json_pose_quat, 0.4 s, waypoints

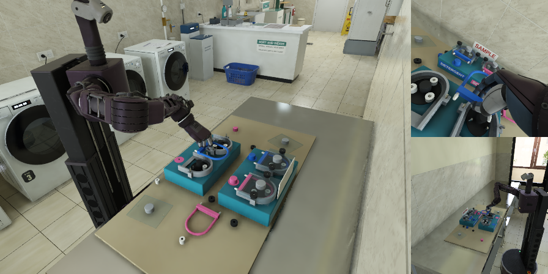R 466 -101 153, 11 19 -98, 88 -47 1, 9, tips 13 26 104, 20 48 105, 6 48 105, -8 35 48, -18 34 43. Base. Camera 605 -855 691, -15 82 -55, 99 15 -5
{"arm": {"position": [0.466, -0.101, 0.153], "rotation": [0.053, -0.852, -0.513, -0.095], "gripper": 0.009, "thumb": [0.013, 0.026, 0.104], "index": [0.020, 0.048, 0.105], "middle": [0.006, 0.048, 0.105], "ring": [-0.008, 0.035, 0.048], "little": [-0.018, 0.034, 0.043]}, "base": [0.000, 0.000, 0.000]}

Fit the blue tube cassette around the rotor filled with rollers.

{"arm": {"position": [0.459, 0.009, 0.163], "rotation": [0.053, -0.861, -0.498, -0.090], "gripper": 0.000, "thumb": [0.014, 0.040, 0.100], "index": [0.019, 0.041, 0.103], "middle": [0.005, 0.041, 0.102]}}
